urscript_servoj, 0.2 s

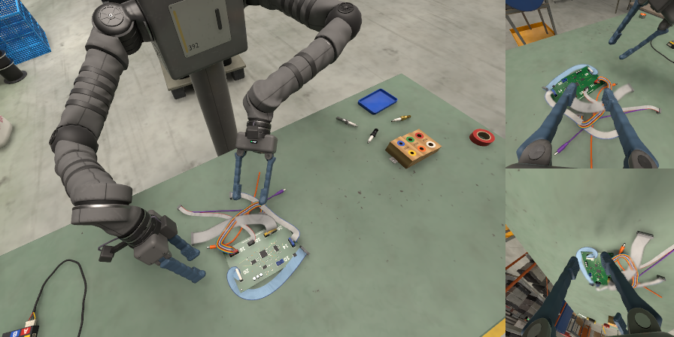R joints 61 44 -42 76 100 -103 -37, 696 -348 123, 36 22 -91, -93 8 -35, 46. L joints 86 15 -99 97 -156 51 44, 624 -152 138, 59 -56 -58, -73 -68 -9, 55. Camera 898 -252 692, -51 22 -83, 51 85 -9
servoj([1.0724, 0.7635, -0.7358, 1.3231, 1.7433, -1.7917, -0.6373]) # right
rq_move(160) # right
servoj([1.5083, 0.2666, -1.7252, 1.6897, -2.7191, 0.8926, 0.7593]) # left
rq_move(142) # left

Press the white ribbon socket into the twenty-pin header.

servoj([0.9625, 0.9035, -0.6530, 1.5035, 1.7193, -1.6740, -0.6855]) # right
servoj([1.5881, 0.3675, -1.7210, 1.8298, -2.5989, 0.9912, 0.7654]) # left
